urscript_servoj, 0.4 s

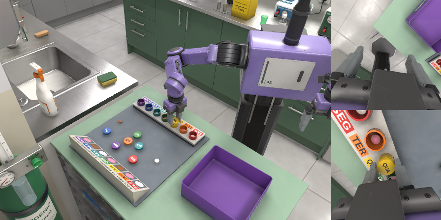R joints 129 128 57 136 -58 -134 16, 277 -449 955, -1 0 -100, 71 -70 0, 37. L joints 155 2 37 82 12 -95 65, 487 44 1206, 0 0 -100, 0 -100 0, 94. Torso joints 782. Base. Camera 1192 -340 1845, -73 -12 -67, -17 98 1
servoj([2.2436, 2.2398, 0.9900, 2.3713, -1.0046, -2.3364, 0.2796]) # right
rq_move(154) # right
servoj([2.7051, 0.0313, 0.6414, 1.4273, 0.2117, -1.6510, 1.1380]) # left
rq_move(0) # left
set_torso([0.782])
set_base([0.000, 0.000, 0.0000])

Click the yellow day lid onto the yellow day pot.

servoj([2.2708, 2.2649, 0.9266, 2.3538, -1.0794, -2.3054, 0.2351]) # right
rq_move(176) # right
servoj([2.6966, 0.0225, 0.6424, 1.4131, 0.2156, -1.6577, 1.1414]) # left
set_base([0.000, 0.000, -0.0003])
